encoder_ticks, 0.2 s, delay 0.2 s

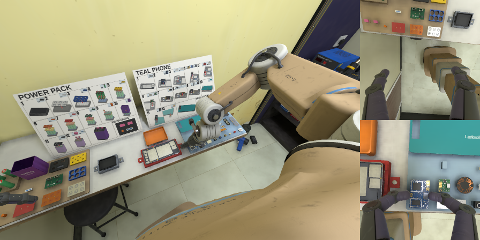R joints 82 37 -124 115 -52 -41 -101, 359 -273 13, 34 -5 -94, -14 -99 0, 33, tips 0 -26 130, 0 23 130. L joints 132 43 -128 124 -67 19 -105, 329 308 235, 0 0 -100, 0 -100 0, 126, tips 0 75 146, 0 -74 147. Torso joints 552. Base. Head -30 50. Camera 85 -39 617, 55 -33 -77, -51 -86 0
2985,2464,639,3351,1452,1579,903,33,0,-26,130,0,23,130,3547,2543,586,3463,1282,2267,851,126,0,75,146,0,-74,147,552,0,0,2048,1702,2614

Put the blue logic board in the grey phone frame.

2997,2464,643,3365,1434,1584,921,18,0,-23,129,0,20,129,3547,2543,586,3463,1282,2267,851,126,0,75,146,0,-74,147,552,0,0,2048,1702,2614
